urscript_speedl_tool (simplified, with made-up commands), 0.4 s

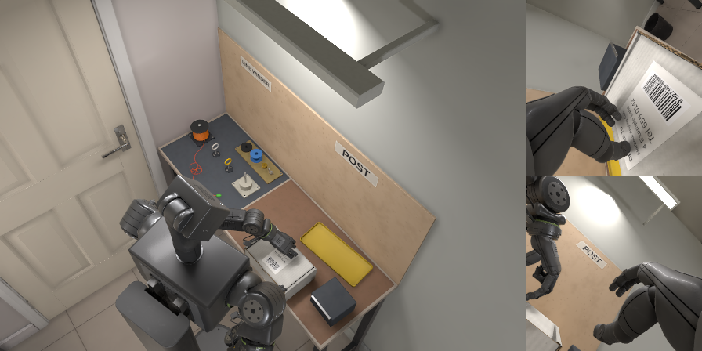R 44 1492 600, 73 31 61, 20 -95 24, 50, tips 13 8 104, 20 70 106, 5 71 105, -9 34 55, -18 33 50. L 77 1545 793, 35 90 26, -71 8 70, 29, tips 12 -18 104, 20 -61 105, 5 -60 105, -8 -34 56, -18 -33 50. Base. Camera 1644, -1 81 59, 100 1 0

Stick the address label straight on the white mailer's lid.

right: speedl(in_tool([0.000, 0.000, 0.000, 0.00, 0.00, 0.00]), a=5)
right: rq_move(97)
right: set_thumb([0.000, 0.000, 0.000])
right: set_index([0.000, 0.000, 0.000])
right: set_middle([0.000, 0.000, 0.000])
right: set_ring([0.000, 0.000, 0.000])
right: set_little([0.000, 0.000, 0.000])
left: speedl(in_tool([-0.036, 0.045, -0.083, 0.00, 0.00, 0.00]), a=5)
left: rq_move(99)
left: set_thumb([-0.002, 0.030, 0.000])
left: set_index([0.002, -0.025, 0.000])
left: set_middle([0.000, -0.027, 0.000])
left: set_ring([0.000, 0.000, 0.000])
left: set_little([0.000, 0.000, 0.000])
set_base([0.000, 0.000, 0.000])
